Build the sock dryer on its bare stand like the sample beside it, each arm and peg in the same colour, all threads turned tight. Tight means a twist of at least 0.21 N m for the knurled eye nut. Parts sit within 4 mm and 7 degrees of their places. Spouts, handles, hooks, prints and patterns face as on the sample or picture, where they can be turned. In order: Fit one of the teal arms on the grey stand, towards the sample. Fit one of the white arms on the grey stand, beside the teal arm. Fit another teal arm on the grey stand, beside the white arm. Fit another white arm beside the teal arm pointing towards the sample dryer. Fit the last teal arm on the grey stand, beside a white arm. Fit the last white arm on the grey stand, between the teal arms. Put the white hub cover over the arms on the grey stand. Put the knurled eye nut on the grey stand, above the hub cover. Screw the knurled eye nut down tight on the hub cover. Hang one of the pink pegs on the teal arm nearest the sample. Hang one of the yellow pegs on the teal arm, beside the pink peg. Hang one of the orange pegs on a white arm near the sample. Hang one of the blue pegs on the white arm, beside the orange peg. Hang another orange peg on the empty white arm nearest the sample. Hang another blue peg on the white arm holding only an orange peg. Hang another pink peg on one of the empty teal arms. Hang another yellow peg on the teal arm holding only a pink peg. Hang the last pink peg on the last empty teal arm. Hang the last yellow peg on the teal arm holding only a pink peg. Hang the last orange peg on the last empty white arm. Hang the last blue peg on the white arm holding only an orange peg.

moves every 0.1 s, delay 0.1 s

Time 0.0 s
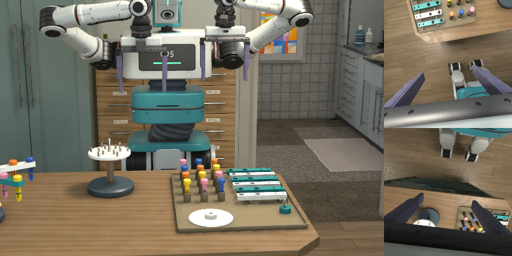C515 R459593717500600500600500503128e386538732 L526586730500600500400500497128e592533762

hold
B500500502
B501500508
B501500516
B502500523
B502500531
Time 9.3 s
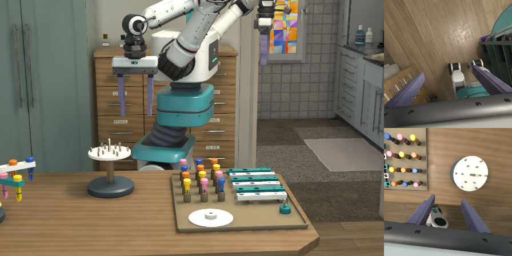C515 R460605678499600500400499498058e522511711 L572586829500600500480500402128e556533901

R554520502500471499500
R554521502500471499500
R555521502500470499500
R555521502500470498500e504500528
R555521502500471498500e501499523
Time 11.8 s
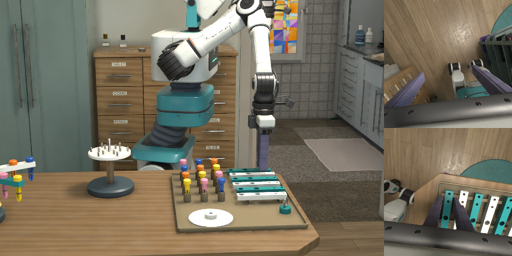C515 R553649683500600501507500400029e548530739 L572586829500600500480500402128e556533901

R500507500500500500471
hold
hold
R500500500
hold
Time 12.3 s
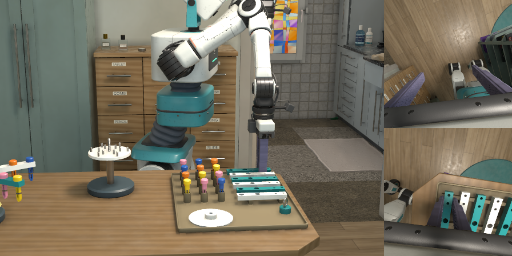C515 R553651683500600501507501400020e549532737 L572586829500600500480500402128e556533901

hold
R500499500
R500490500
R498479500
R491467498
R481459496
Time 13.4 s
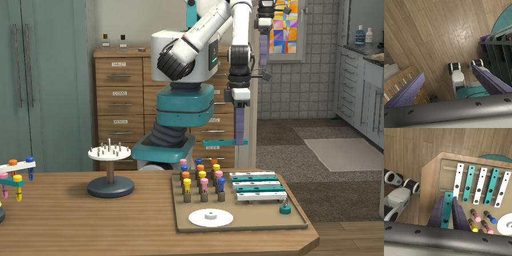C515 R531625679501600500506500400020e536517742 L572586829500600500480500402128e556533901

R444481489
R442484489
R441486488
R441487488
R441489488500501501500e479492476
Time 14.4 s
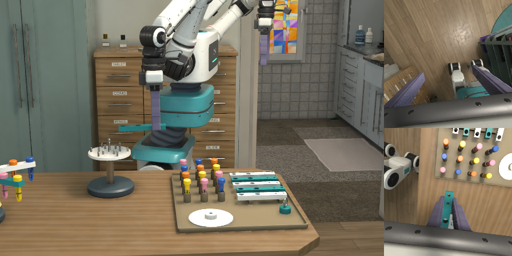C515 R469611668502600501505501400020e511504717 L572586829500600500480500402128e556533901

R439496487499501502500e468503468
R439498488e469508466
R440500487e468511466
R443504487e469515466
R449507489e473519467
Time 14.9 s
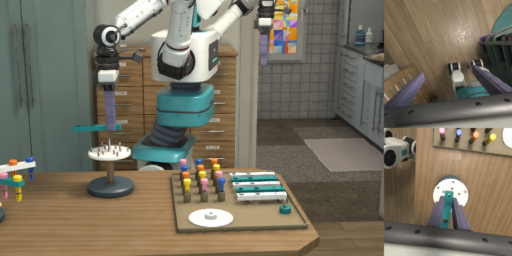C515 R437610661502600500504500400020e494507698 L572586829500600500480500402128e556533901

R463509492e482519474
R478510495e489513484
R490506497e495506493
R497502499500500501500e499501498
hold
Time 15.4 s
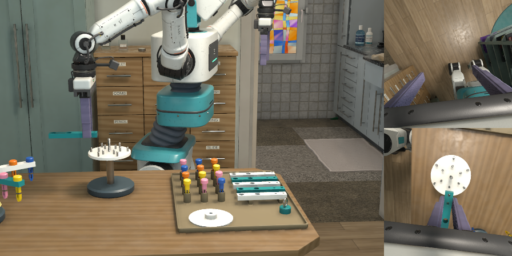C515 R423615659501600500504500400020e484515687 L572586829500600500480500402128e556533901

hold
R503504500
R505508501500501500500
R506510502500502500500
R506508501
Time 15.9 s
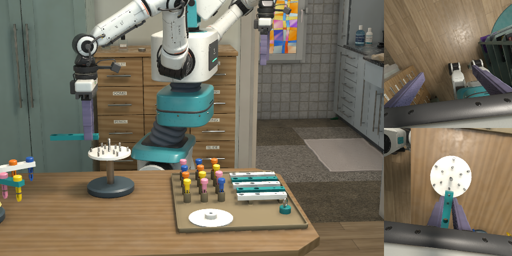C515 R424617659500600500503500400020e485515687 L572586829500600500480500402128e556533901

R504505501
hold
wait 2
R500501500
R500503499
R500505499
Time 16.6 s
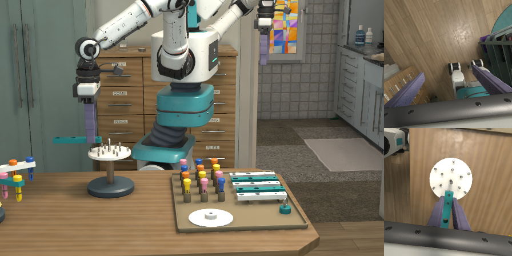C515 R425619659500600500502500400020e485515686 L572586829500600500480500402128e556533901

R500506500
R500506500
R500506500
R500506500e501504496
R500506500e503505495
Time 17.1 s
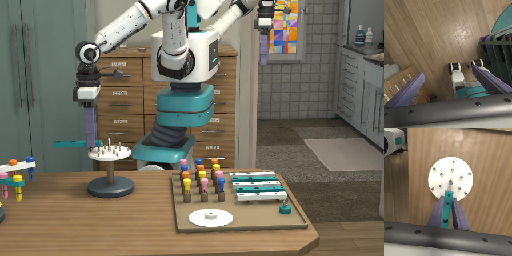C515 R425622659500600500502500400020e484516685 L572586829500600500480500402128e556533901

R500505500e502504495
R500505501e501504495
R500506500e501504496
R500506500e501504496
hold
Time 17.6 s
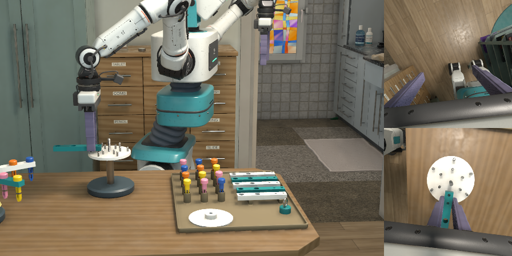C515 R425625659500600500502500400020e485518683 L572586829500600500480500402128e556533901

hold
hold
R500500501500500500510
R500500500500500500509
hold
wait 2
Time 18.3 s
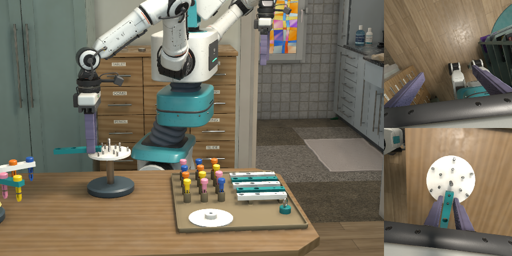C515 R425626659500600500502500400029e485519682 L572586829500600500480500402128e556533901

hold
R500496500
R500487500
R503476501
R510468501
R522469503
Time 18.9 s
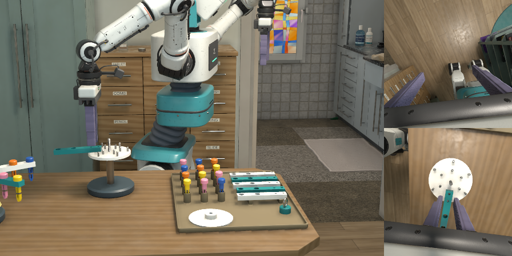C515 R426619659500600500502500400029e487517684 L572586829500600500480500402128e556533901

R538476504
R550485505
R556494507e548499523
R558502507e548503524
R559507506500499499500e545505526
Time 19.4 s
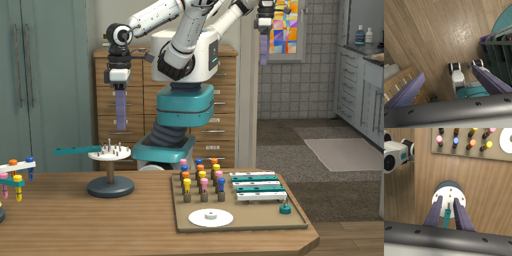C515 R450610662499600500502500400029e508513695 L572586829500600500480500402128e556533901

R560510506
R559512507
R558514507500499499500
R558515506
R558516506
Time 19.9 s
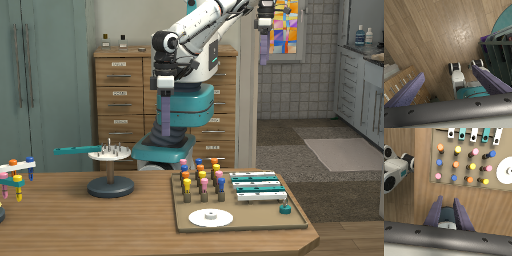C515 R482616666499600500504500400029e531518711 L572586829500600500480500402128e556533901

R558517506500499499500
R558518505
R558518505
R558519505
R557520505500499498500
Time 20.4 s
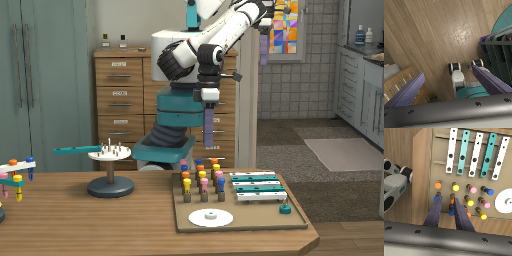C515 R513625669499600500505500400029e546528729 L572586829500600500480500402128e556533901

R557521505
R557521505
R556521506
R553521505
R544519504500499499500
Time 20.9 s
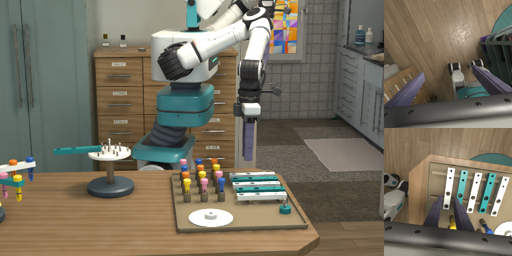C515 R543637673499600500505500400029e554540740 L572586829500600500480500402128e556533901

R530514502
R518508501
hold
R502501500
hold
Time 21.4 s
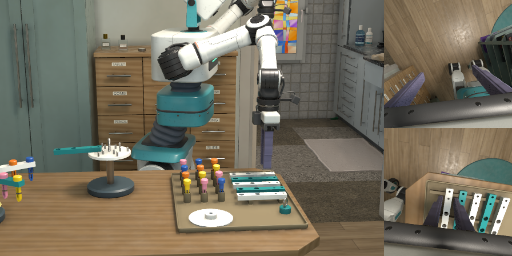C515 R555643674499600500506500400029e556546743 L572586829500600500480500402128e556533901

hold
hold
hold
R499499499
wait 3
R500507500
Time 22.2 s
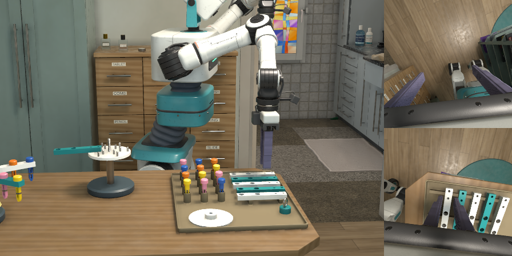C515 R554643674500600500506500400029e556546743 L572586829500600500480500402128e556533901

R500514500
R500518500
R501517500
R500512500
R500507500500500499471
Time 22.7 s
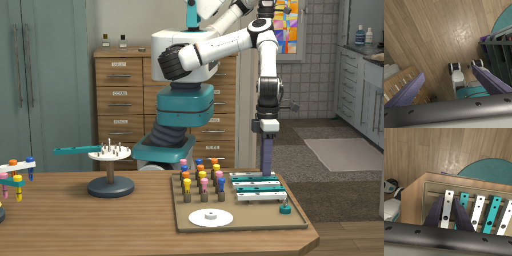C515 R555649674500600501506501400029e558550741 L572586829500600500480500402128e556533901

R500504500
R500501500500500500500
R500500500
R500498500
R499490500
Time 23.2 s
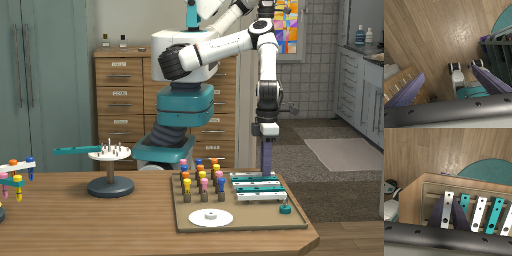C515 R555651674500600500506500400020e558550741 L572586829500600500480500402128e556533901

R498480500500501500500
R492467498500508500500
R485458497500517500500e488472501
R476460495500529500500e487470498
R470467494500539501500e491481497
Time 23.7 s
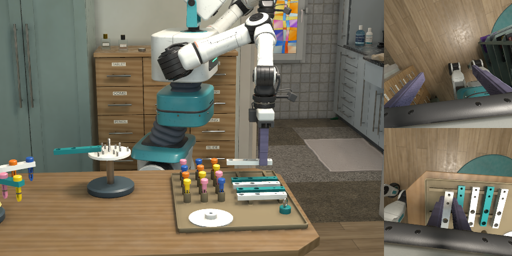C515 R551638673501600500494500400020e555542742 L572586829500600500480500402128e556533901

R468474493500544501500
R469479493500546500500
R468482493500546500500
R467483493500546501500
R467485493500546501500
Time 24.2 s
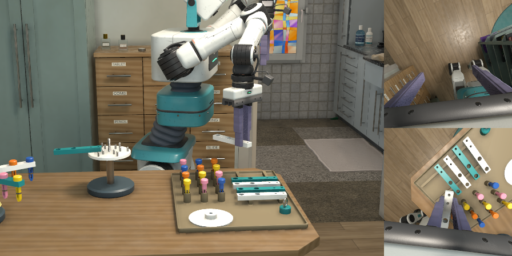C515 R534624669501600500423501436020e552536740 L572586829500600500480500402128e556533901

R466486493500546500500
R466487493500546500500
R466488493500547501500e498500480
R465489493500547501500e498501477
R464490493500546500500e498503474
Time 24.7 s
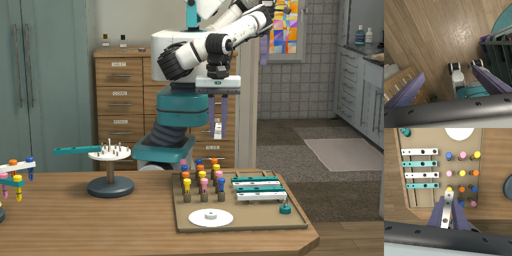C515 R516616666501600499402501519020e552537731 L572586829500600500480500402128e556533901

R464491492500546500500e497505471
R465491493501546501500e496506470
R465492493500546501500
R464493492500546501500
R464494492500546500500
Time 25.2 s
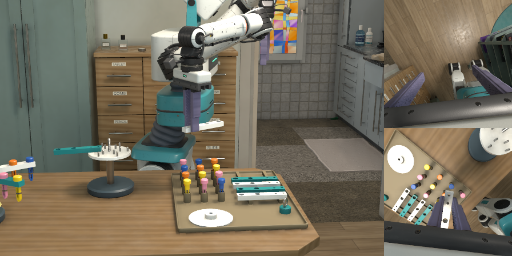C515 R496611662500600500452500588020e550539715 L572586829500600500480500402128e556533901

R464495492500546500500
R464495493500546500500
R463495493500546500500
R463497492500546501500
R463498492500546501500
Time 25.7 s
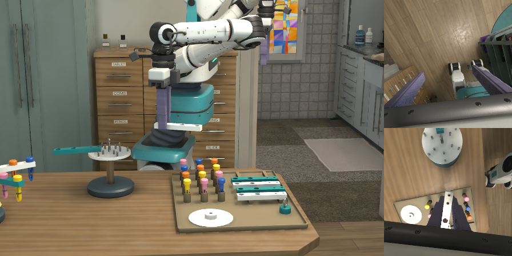C515 R476608658500600500537500593020e541543695 L572586829500600500480500402128e556533901

R464498493500546500500e475507470
R464499493499547500500e473507472
R464501493499547500500e473510473
R463502492500546501500e470510474
R462505492500545500500e467511475
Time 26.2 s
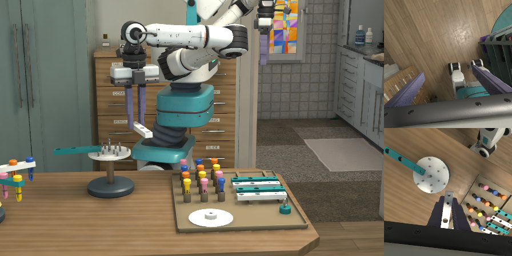C515 R456607654500600500595500531020e527549678 L572586829500600500480500402128e556533901

R461508492499544500500
R460514492499538501500
R462520492500529501500
R474522494500517500500
R488519497499507500500
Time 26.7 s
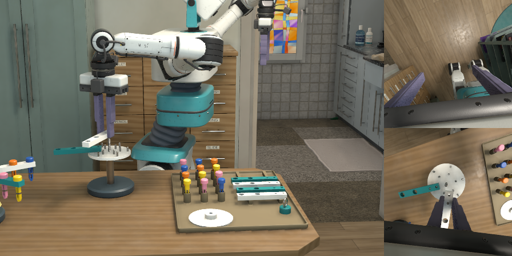C515 R435613649500600501591500459020e508555666 L572586829500600500480500402128e556533901

R497510500499502501500
hold
hold
R500500500
hold
R500502499
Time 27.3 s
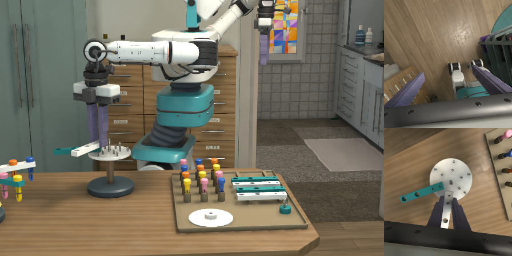C515 R432619649500600500588500453020e506556665 L572586829500600500480500402128e556533901

R500505499500501500500
R499506499
R499505500
R500505500
R500506500
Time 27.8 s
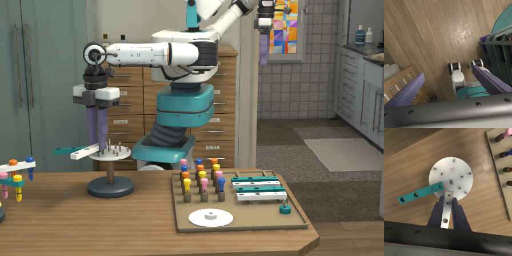C515 R432621648500600500588500452020e505557664 L572586829500600500480500402128e556533901

R500506500
R500505500
R500505500
R500506500
R500506500
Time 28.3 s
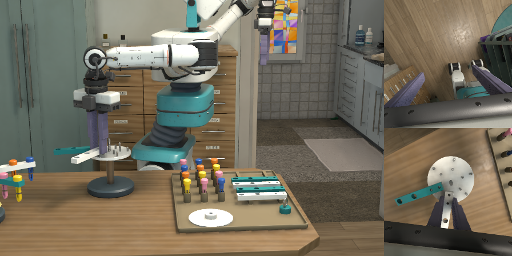C515 R432624648500600500588500452020e505557664 L572586829500600500480500402128e556533901

R499505500
hold
hold
R500500500500500500510
R500500500500500500509
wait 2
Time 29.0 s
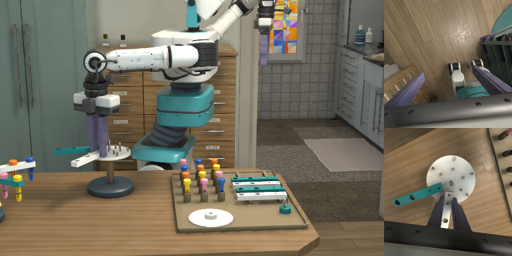C515 R432626648500600500588500452020e505557664 L572586829500600500480500402128e556533901

hold
hold
R500499500
R500492500
R501483500
R507479501500499500500
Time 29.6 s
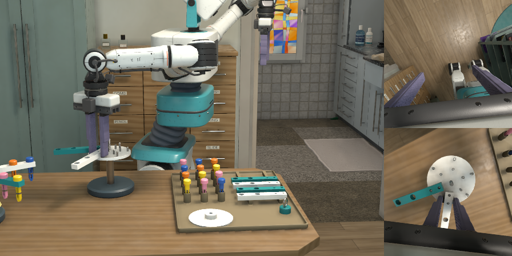C515 R432625648500600500588500452029e505557664 L572586829500600500480500402128e556533901

R517481502500497500500
R533487504500491500500
R548494506500483500500
R557500508501475500500
R559505508501469500500
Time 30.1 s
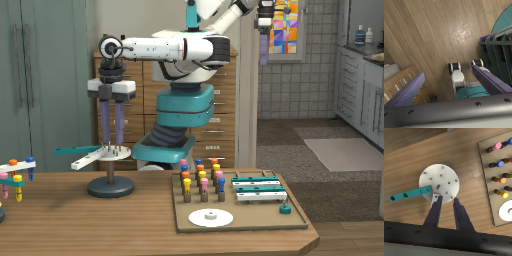C515 R445616650500600500594500465029e518554670 L572586829500600500480500402128e556533901

R560508507501467500500
R560510507501466499500
R560511508501466499500
R560512508500466499500
R559513507500466499500
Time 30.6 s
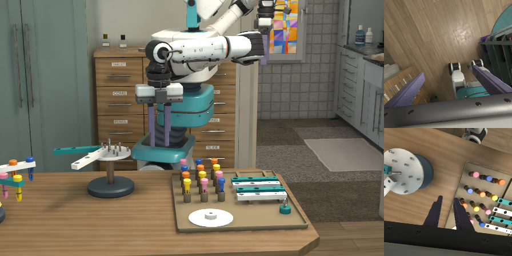C515 R478621654499600500597501526029e544554692 L572586829500600500480500402128e556533901

R559514507500466500500
R559515507500466500500
R559515507501466499500
R559515507501466499500
R559516507500466499500
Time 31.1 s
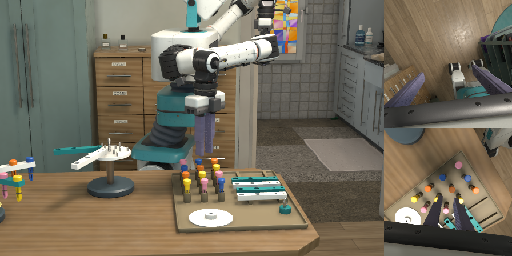C515 R510629658499600500561501579029e557558717 L572586829500600500480500402128e556533901

R559517507500467499500
R558517507500467499500
R555517507500473499500e502506522
R552517506500480499500
R541514505500489499500
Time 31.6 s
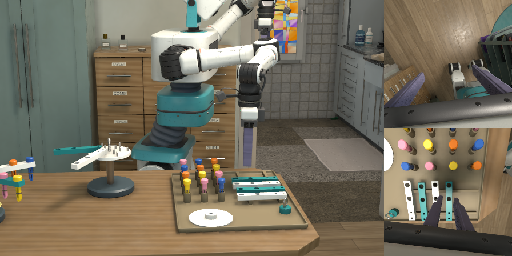C515 R542638662499600500505500600029e561563735 L572586829500600500480500402128e556533901

R526511503500495500500
R513506501
R505502501500500499500
hold
R499499500
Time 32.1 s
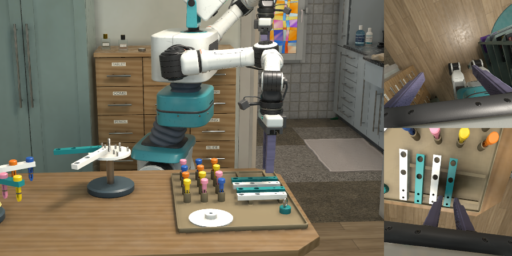C515 R555643664499600500493500600029e561567738 L572586829500600500480500402128e556533901

hold
hold
R500507499
R500514499
R500518500
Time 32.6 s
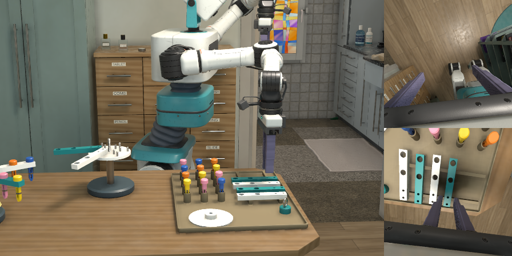C515 R555644663500600500494500600029e561567738 L572586829500600500480500402128e556533901

R500517500
R500512500
R500507500500500500471
R500503500
hold
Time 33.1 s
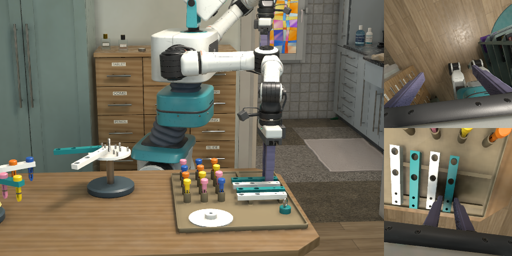C515 R555651663500600500494500600029e561571737 L572586829500600500480500402128e556533901

hold
hold
hold
R500498500
R500490500
R498479500500499500500
